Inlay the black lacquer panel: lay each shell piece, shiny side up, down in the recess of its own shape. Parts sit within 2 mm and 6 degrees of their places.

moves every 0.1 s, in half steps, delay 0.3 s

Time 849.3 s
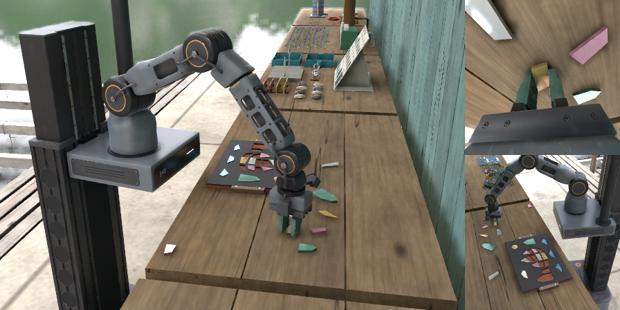C522 R535670537500600500584500445022e485560570

R500478500
R499456506500504500500
R494448536500524500500
R487458571498548501500
R483476598498566501500
R479490611500574500500
R479498614500578500500
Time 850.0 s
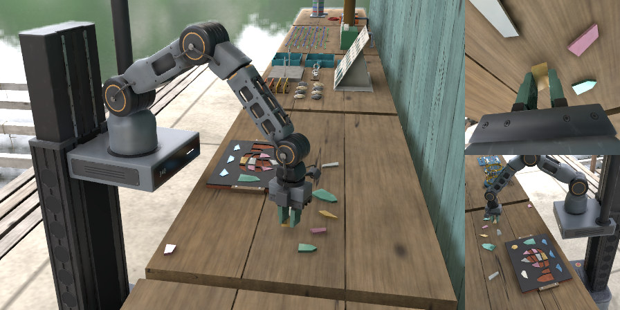C522 R535662542500600500577500436021e483551575

R480500616501580502500
R480500616503580501500
R479500614502580499500
R479500614500580500500
R480500616500580500500
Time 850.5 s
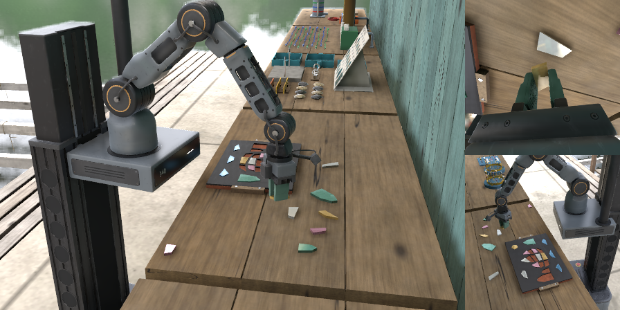C522 R530659571500600500520500402021e481542590

R480500616500580500500
R479500614500580500500
R479500614502580499500
R480500616502580499500
R481500615501580502500
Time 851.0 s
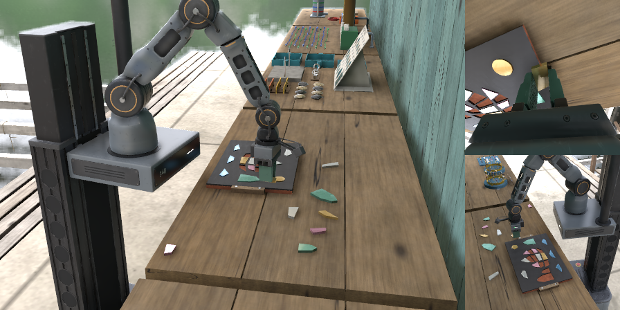C522 R524659601500600499450499413021e479538606

R481500615501580502500
R481500615500580500500
R480500616502580499500
R483500609502574499500
R484502599500568500500
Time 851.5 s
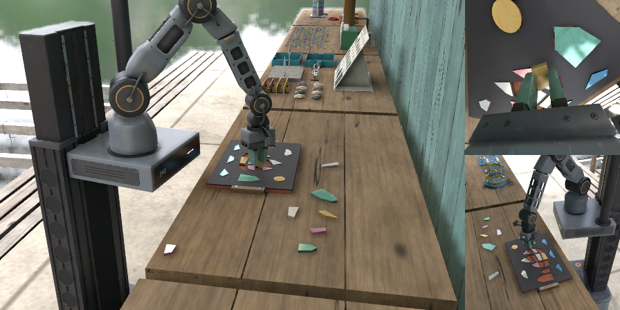C522 R520660628500600500408500461021e477537619

R487506586500558500500
R488512568500548500500
R494520544502532499500
R497524523502516499500
R500516507500506500500
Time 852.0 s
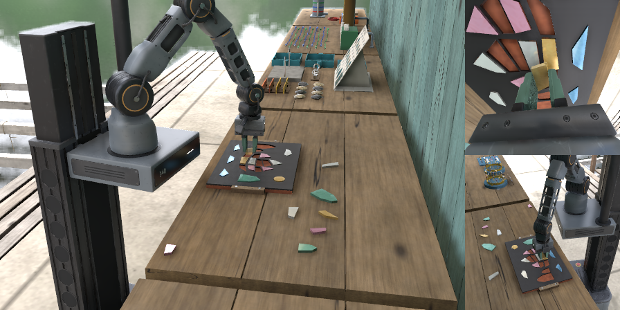C522 R515660655500600499403500523021e474539633

hold
hold
hold
R501504502
R501508502
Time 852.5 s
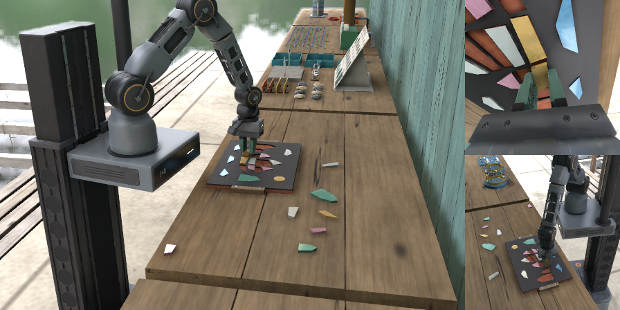C522 R514664661500600500407500537021e475543637

R500512500
R499510498
R500508500
R500506500
hold
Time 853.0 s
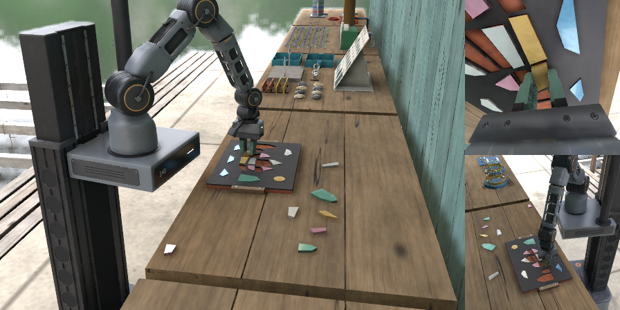C522 R514666661500600500407500537021e476544638

hold
hold
R500500500500498500510
R500500500500498500507
hold
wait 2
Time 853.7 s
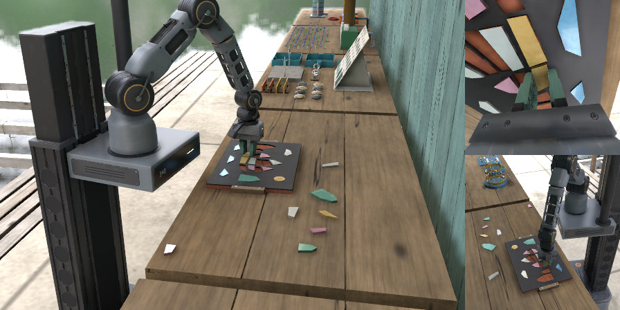C522 R514667661500600500407500537021e477545638

hold
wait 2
R500492500
R501484497
R503476486
R509472469500496500525
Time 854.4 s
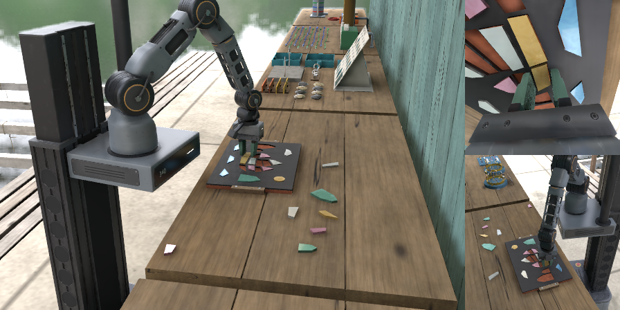C522 R514667661500600500407500537028e477544638

R521478438500492500500
R532490410501488502500
R538498390501484502500
R540500382500484500500
R540500377499484498500
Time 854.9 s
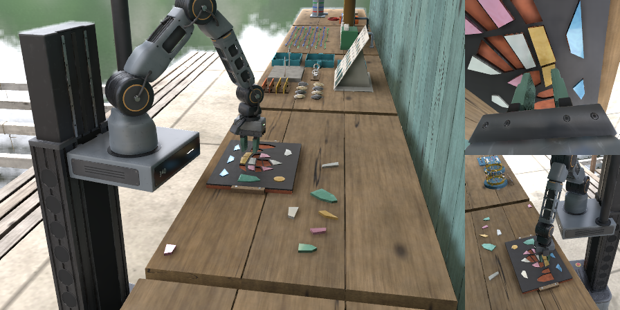C522 R517661652500600500406500533038e476540630

R541500376500482500500
R541500376500482500500
R541500376500482500500
R541500376499482498500
R543500375497484499500
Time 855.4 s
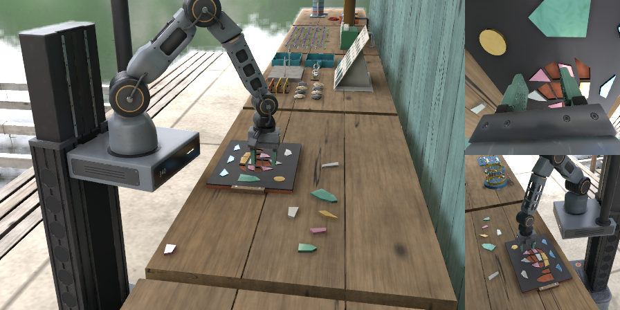C522 R527661620500600501402500518053e482541613

R542502378497484499500
R542502378500482500500
R541500376500482500500
R543500375500484500500
R542500378499484498500
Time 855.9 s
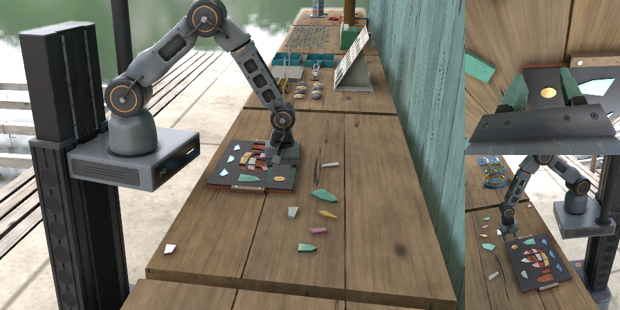C522 R538661588500600500400500503053e486546596

R542502378497482499500
R539502384497484499500
R537502395500486500500
R531504413500488500500
R524508431499490498500
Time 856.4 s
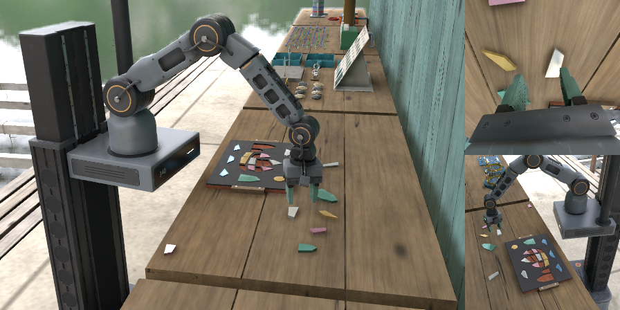C522 R547661559500600500401500489053e489555583

R515514456499494498500
R509518476
R504514491
hold
R500500500
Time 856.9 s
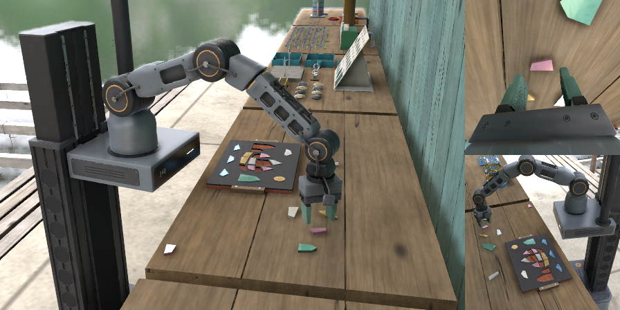C522 R554663537500600501402500479053e492569572

hold
R500502500500498500494
R501510502
R503518501
R500522500
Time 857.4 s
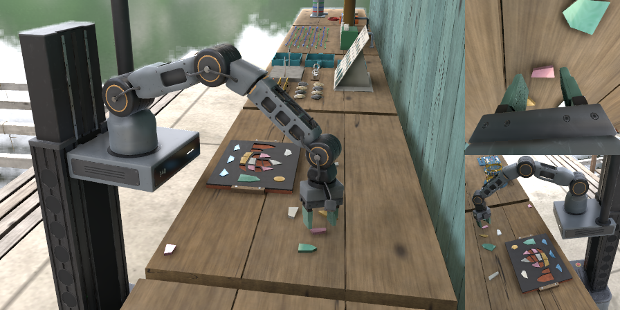C522 R554665537500600500402500478053e492570572

R500518500
R500512500
R500508500
R500504500
hold
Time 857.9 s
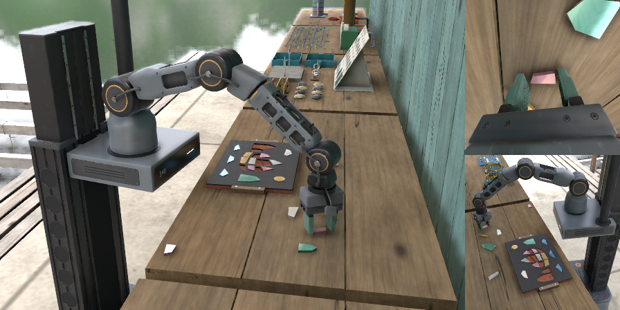C522 R554669537500600500402500478047e493572571

R500500500500500500493
hold
hold
hold
R500500500500500500493
hold
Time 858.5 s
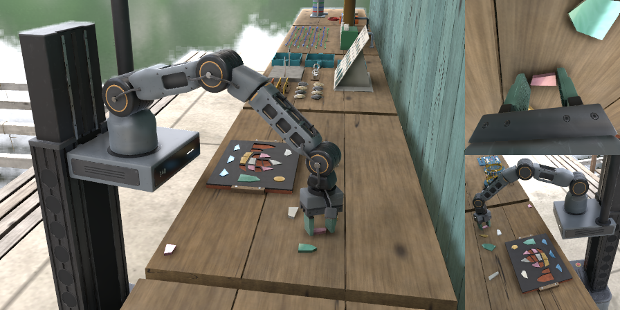C522 R554670537500600500402500478041e493573571

R500500500500500500493
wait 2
R499478503
R496456512500496500500
R486448542500480500500
R473458575500464500500
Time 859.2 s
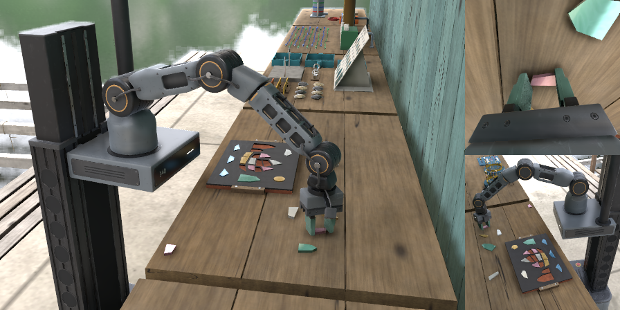C522 R554668537500600500402500478039e493572571

R462474603500452500500
R456490616500446500500
R453498623501444502500
R453500623501444502500
R453500623501442502500
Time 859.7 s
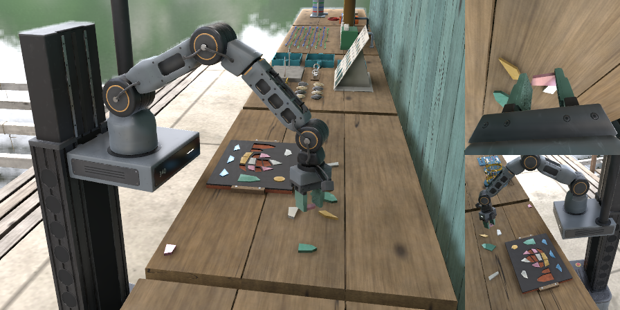C522 R547659557501600500415501448039e488554582

R455500622500442500500
R455500622500444500500
R455500622501444502500
R455500622501442502500
R457500621503444501500
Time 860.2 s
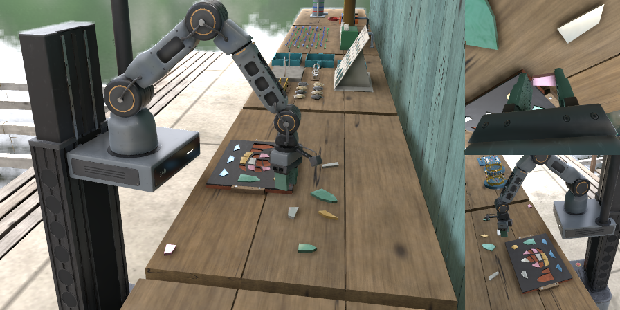C522 R536660589501600499451500413039e484543598

R458500615503446501500
R463500605500452500500
R469506587500460500500
R476512569501468502500
R484520543503480501500
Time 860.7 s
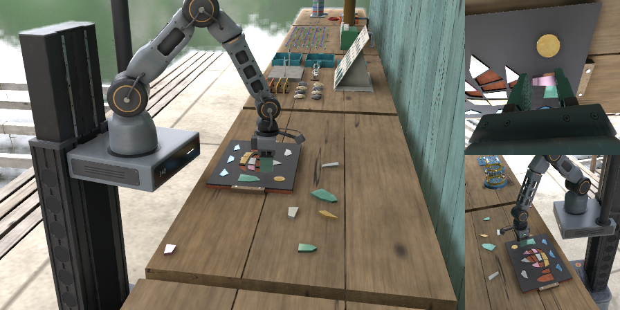C522 R525660619500600499498499400039e479538614

R493522523502490499500
R498516508500496500500
hold
hold
hold
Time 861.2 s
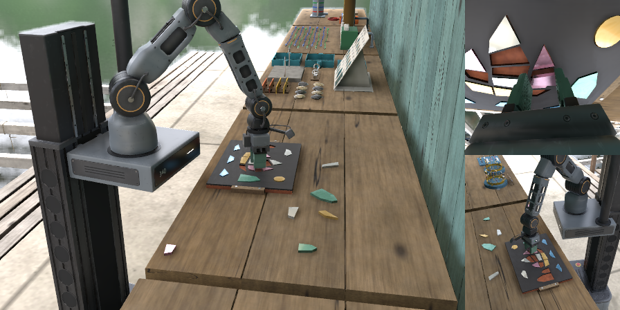C522 R521664630500600500515500401039e480540620

R500502500
R500506500
R500508500
R500508500
R500506500
R500506500
hold
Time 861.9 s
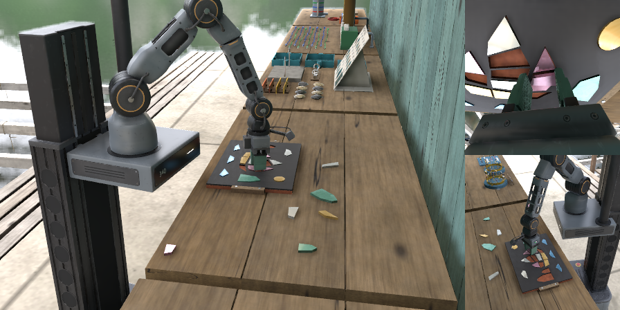C522 R521665630500600500515500401039e481541621

hold
hold
R500500500500500500510
R500500500500500500508
hold
hold
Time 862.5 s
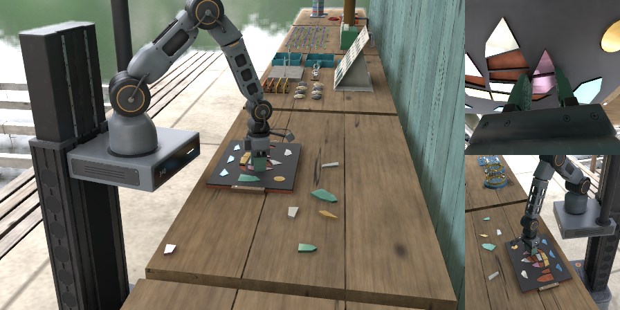C522 R521666630500600500515500401039e482542621

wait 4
R500492500
R501484497500498500500
R502476485500494500500
R505476466500490500510
R514482435500480500500
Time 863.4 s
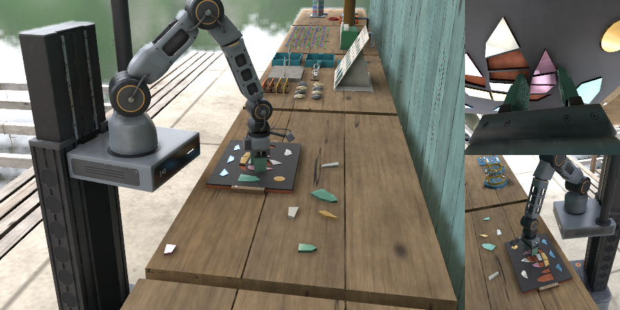C522 R521665630500600500515500401047e481541621

R521492408500472500500
R525498388500466500500
R524500379500462500500
R526500374500460500500
R527500373500460500500
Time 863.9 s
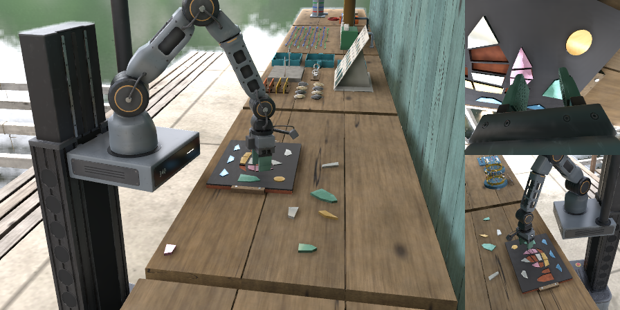C522 R524661615500600500532500405057e480539610

R527502373500462500500
R527502373500462500500
R527502373499460498500
R527500373497460499500
R527500373498460501500
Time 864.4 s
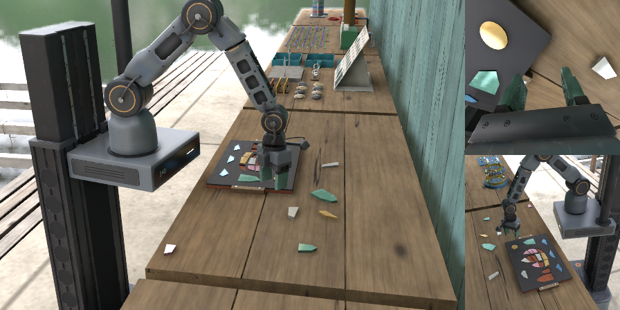C522 R531661582500600501562501422057e483543592

R527502373500462500500
R527502373499462498500
R527500376499462498500
R527500383498462501500
R524502394500466500500
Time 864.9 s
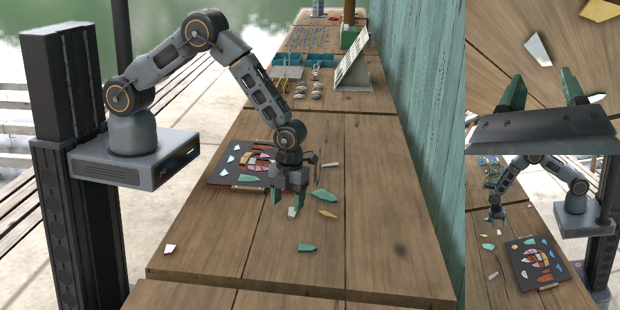C522 R537661549500600501585501448057e484553576

R520506410499472498500
R516508427499478498500
R511514453497486499500
R506520475500492500500
R502514492500498500500
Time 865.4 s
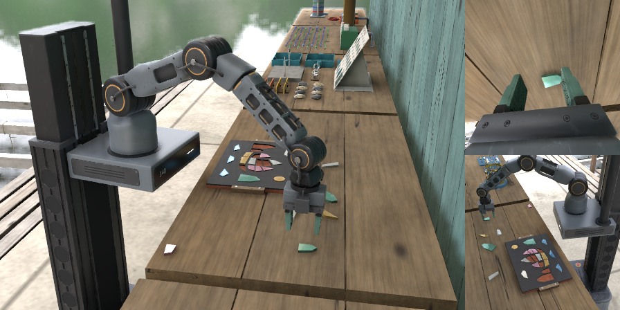C522 R543662521500600501597500476057e486568563

hold
hold
hold
hold
hold
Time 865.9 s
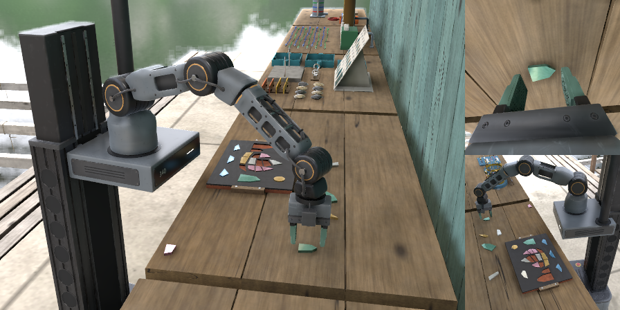C522 R544664516500600500598500481057e486572562

R500512500500500500493
R500522500
R500524500
R500516500
R500512500
R500508500
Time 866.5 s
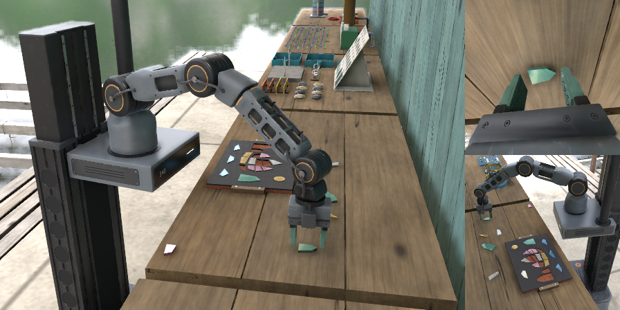C522 R544667516500600500598500481057e487575561

R500504500
hold
R500500500500500500493
hold
R500500500
hold
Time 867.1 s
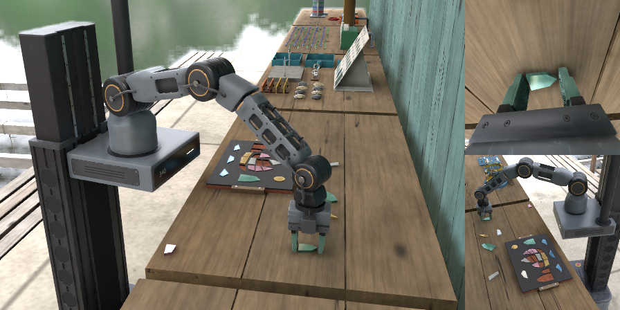C522 R544670516500600500598500481050e487576561

hold
R500500500500500500493
hold
R500500500500500500493
R500500500500500500504
hold
